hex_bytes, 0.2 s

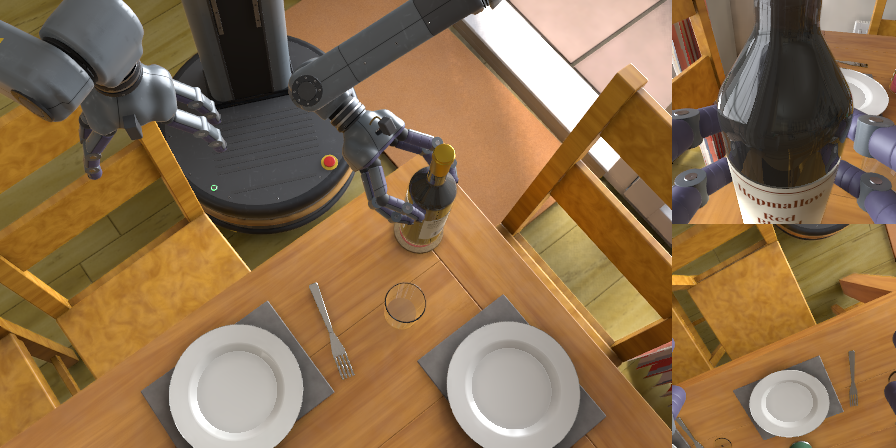R -247 894 431, 0 100 0, 97 0 24, 151, tips 22 -87 176, 22 87 176, -22 87 176, -22 -87 176. L 163 1115 439, 71 34 -62, -66 0 -75, 69, tips 22 44 176, 22 -44 175, -22 -45 175, -22 45 175. Camera 1282, 1 94 33, 100 -1 0

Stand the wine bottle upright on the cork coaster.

8008008008008008000008008008008008008008008008008008008007F7800806800800800A40800800800800800800800800800800800800
